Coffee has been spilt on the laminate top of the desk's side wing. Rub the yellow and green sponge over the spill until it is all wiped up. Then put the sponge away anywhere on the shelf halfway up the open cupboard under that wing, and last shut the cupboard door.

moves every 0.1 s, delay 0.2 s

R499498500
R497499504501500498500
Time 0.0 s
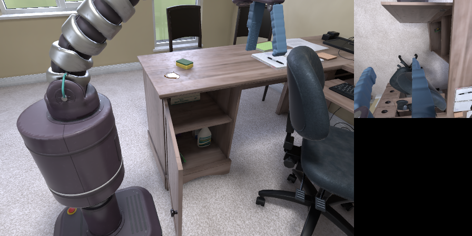C535 R563554435500600500467500594116e507480424

R494500511502499495500
R490500519502498493500
R488502525503497491500
R487502528504497490500
R485502531505497489500
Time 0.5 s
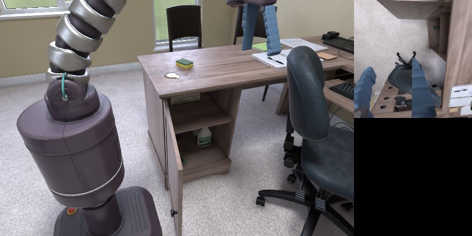C535 R560555440508600502465500594116e500475424

R482504538505496488500
R479505543506495487500
R477507546506495488500
R477508547506495489500
R476509549506495489500
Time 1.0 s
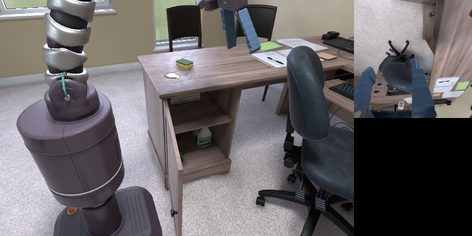C535 R550560463530595513457501590116e475467431

R475510549506495491500
R474511549506494492500
R475511548505494493500
R475513548505495495500
R475514548504495496500
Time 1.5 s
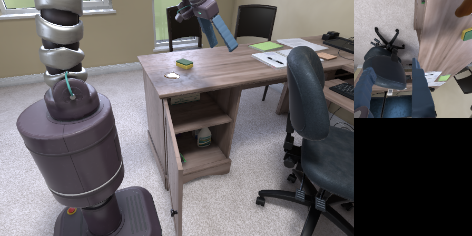C535 R538566486543587524449501586116e462468440

R475515548503494497500
R475514548503494497500
R476514547503494498500
R475514547503494499500
R476514547503494499500
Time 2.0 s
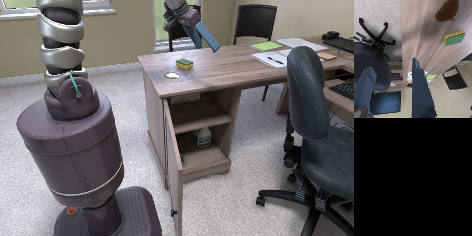C535 R525574512546583532442501581116e452474456

R475515547502494499500
R475516546502494500500
R475516547502494500500
R475517545501494500500
R474517546501494500500e489522530
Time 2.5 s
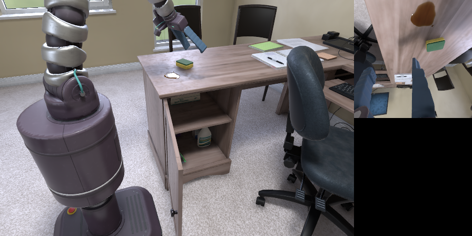C535 R512583538545581537434501575116e445483473

R475515546502494500500e490522527
R476517546502494501500e495523526
R477514546503494501500e496523523
R479513540503494500500e497521519
R483509530502495500500
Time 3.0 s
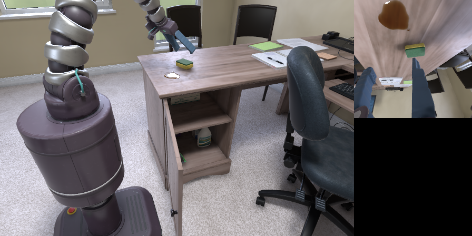C535 R498594565541581541428502569116e437498492

R488505519
R494500509502498501500
R497500503
R499499500
hold
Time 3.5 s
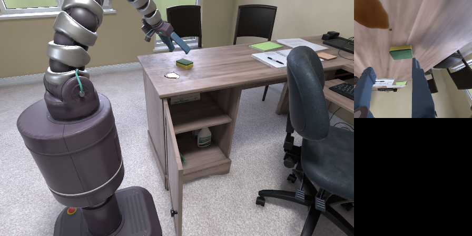C535 R493598574539581544425501566116e437503496

hold
hold
R498497498
hold
R499497499
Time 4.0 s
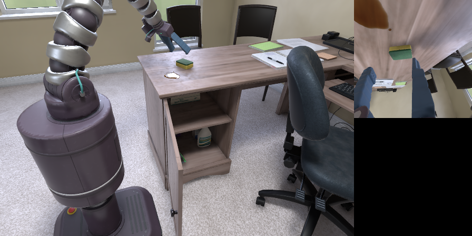C535 R493598574539581545424500565116e437502496

hold
hold
hold
R502502502
R505508506501500500500
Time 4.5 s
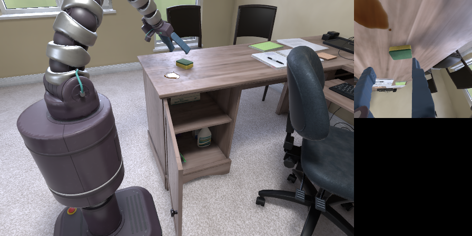C535 R493598574539581545424500565116e437502496

R508515511502500499500
R511519514
R511520515502499499500
R510521513503499499500
R508518510
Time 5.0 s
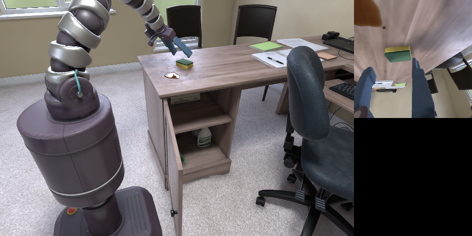C535 R497607580540580545425501566116e443513500

R505515508
R504514505
R504511503501499500478
R505504499
R506500495501500500460
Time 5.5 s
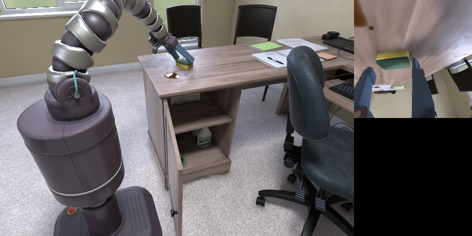C535 R500616584540579546424500566116e448522502

R507498492501500499472
R507498492501500500490
R506499493500500500493
R505499494
hold
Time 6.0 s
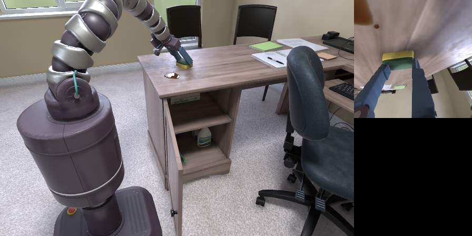C535 R504617582540578547424500565074e450522501

hold
hold
hold
hold
R500492496
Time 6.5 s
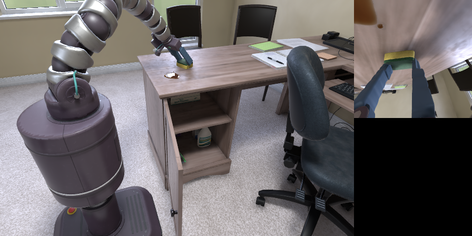C535 R504617581541578547424500565069e450522501

R499485493
R495478487
R490477478500499500500
R486482469
R483490463499500500500
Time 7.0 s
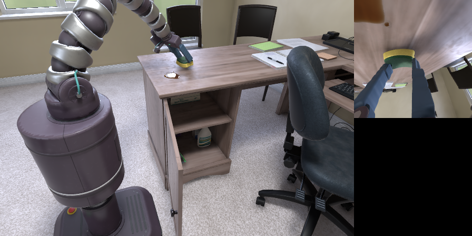C535 R503610576540578549423499564068e446512498

R483499462498500500500
R485506465498499499500
R489514473
R493516480
R495515488
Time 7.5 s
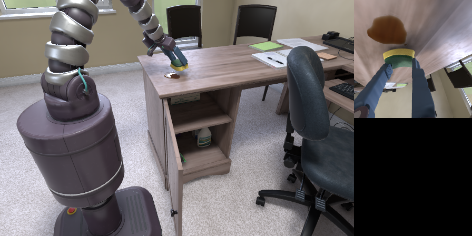C535 R495610559538578550421499562068e443503491

R497512492
R498507494
hold
hold
hold
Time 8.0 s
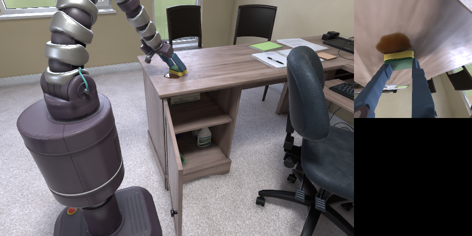C535 R493617555539578549422500562069e441506491

R499500490499500502500
R500500481
R503500472e516492484
R504500468e518492480
R495500467
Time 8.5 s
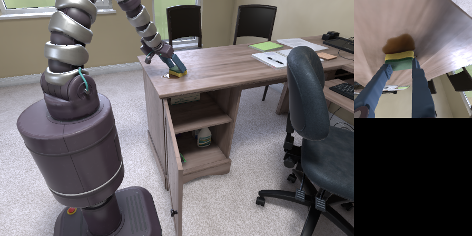C535 R494617550538579549421500562069e443505489

R482500471499501501500
R472500482
R467500495
R469501509
R475501520
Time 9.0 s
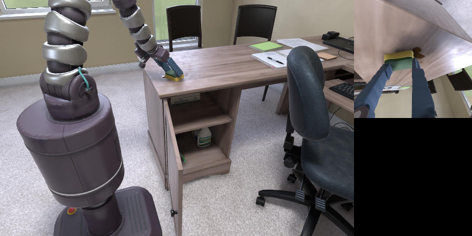C535 R487616537538578549422499562069e443501480

R486500528
R497498533
R510499530
R523498525
R531500512
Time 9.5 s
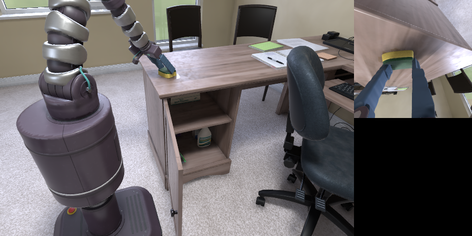C535 R479617550539579547422501563069e428504489

R535498502
R534499489
R529499479
R520499470
R509499465
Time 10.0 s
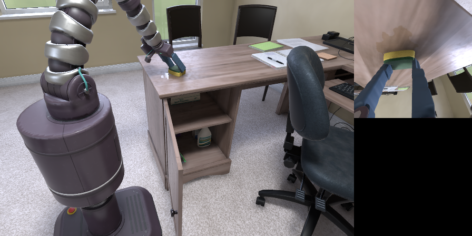C535 R495617553538579547422500563068e442506491

R497499465
R486500466e500493480
R476500473
R470499481
R466500491
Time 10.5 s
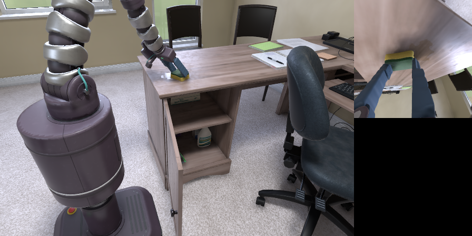C535 R495617536538579549422499562069e451501479

R465500501
R467499513
R472499522
R480499529
R489500531
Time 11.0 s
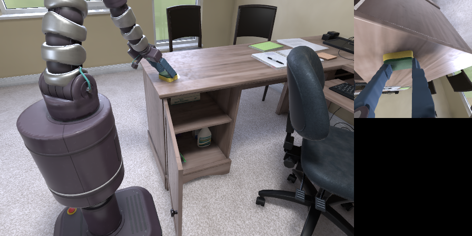C535 R478617536539579548422500563069e435500480

R501499533
R511498532
R522498526
R530499517
R536498509
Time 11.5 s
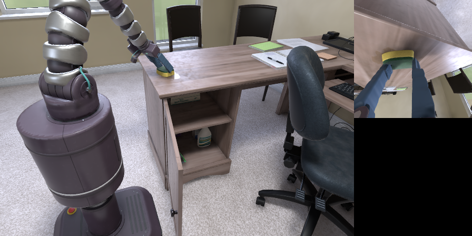C535 R477617554539580546423501563069e424505491

R537496499
R532488488
R527479480502498500500
R525476472501495500500
R525479465500493500500
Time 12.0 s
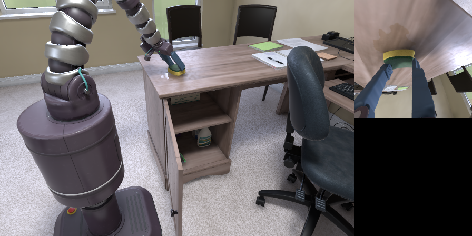C535 R494614555538579548422500562068e441505491

R526486459500489500500
R527491457500486500500
R527494454500485501500
R528494453500484501500
R529493453500483500500
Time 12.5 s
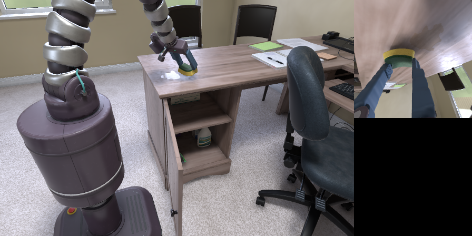C535 R509607532526579555410499543068e475496457

R528494452500484500500
R527495453500485500500e530523430
R525496457499486500500e519522445
R520497466499489500500
R513498477499493500500
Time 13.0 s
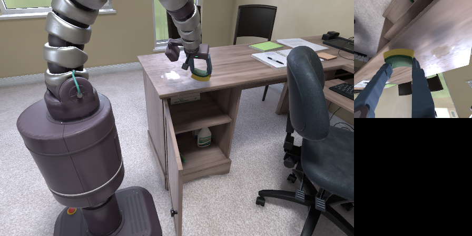C535 R522604510510579561402499518068e493504423

R506498489
Re502492505
hold
R500499499
hold
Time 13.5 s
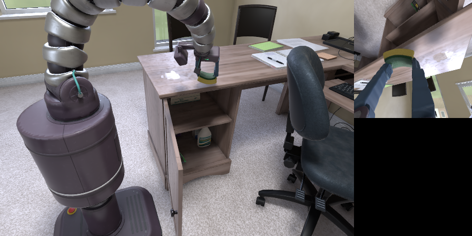C535 R527604502504579561400499508068e497510412

R500498499
hold
R502500497
R507504492
R515511485501499499500
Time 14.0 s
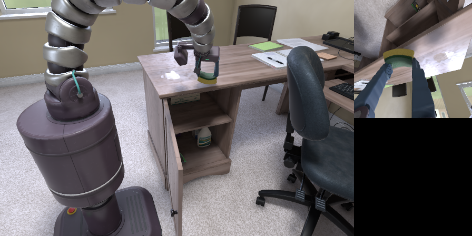C535 R527604501504579561400499509068e497509413

R523519478
R526528475501500499500e517518494
R525537477502500499500e522516500
R518545483502500499500e519528502
R512549491502500499500e514538506
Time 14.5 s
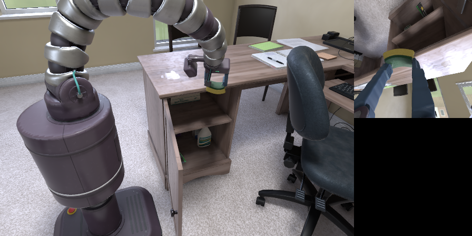C535 R539615491504577564400499508068e501517408

R507550497502501499500e512540511
R505552501502501499500e511540516
R503552502502501499500e510541520
R503551503502501499500e508541522
R501547507502501499500e508540525
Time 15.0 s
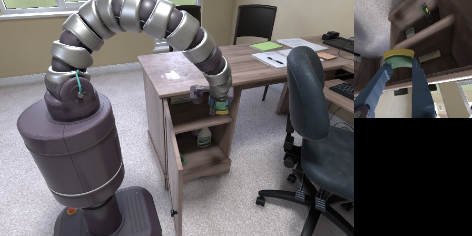C535 R544643489503572569400499506068e509538412

R503546512502502498500e508541529
R503543519502501498500e509540532
R501541527503501499500e508542535
R500536535503502499500e502540539
R500528543503502498500
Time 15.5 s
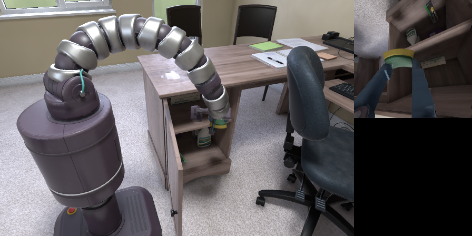C535 R546671498504567574400499506068e516566430

R499520548503501498500
R497514552
R498507555502502499500
R498505554503502499500
R498506553
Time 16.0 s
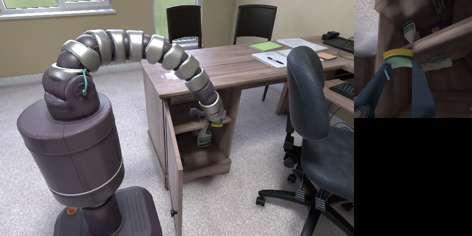C535 R546682521504564577400499506068e513581449

R498509546502502498500e493519529
R498511539e497519522
R499511525e498519514
R499509515501501499500e498515507
R499506504
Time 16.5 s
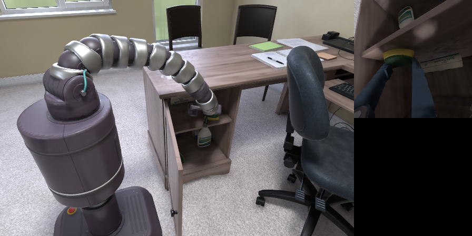C535 R545688547505561579400500506068e510593467

hold
hold
R499499500500500501526
R497499500
R495498500501500501540
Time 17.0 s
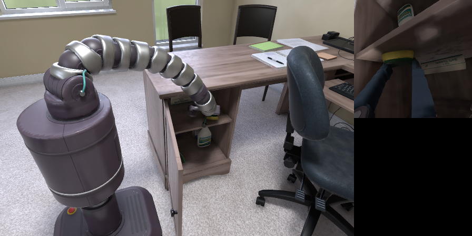C535 R545690548506560579400500507070e510595467

R493498500501500500532
R492498500500500500500
R493497500
R495497498
R495495492
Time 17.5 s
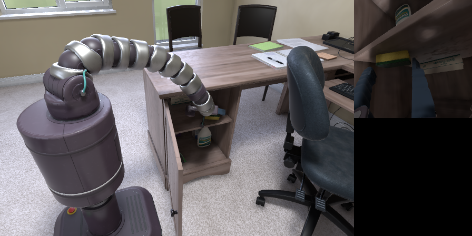C535 R541690548506560580400500508116e508594468

R496492485
R497489474
R499487464
R496488458
R495490459
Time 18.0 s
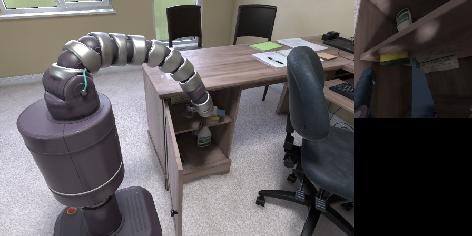C535 R540687540507560580400500508116e508590465

R497492468
R498494478
R499496488
Re507498493
hold
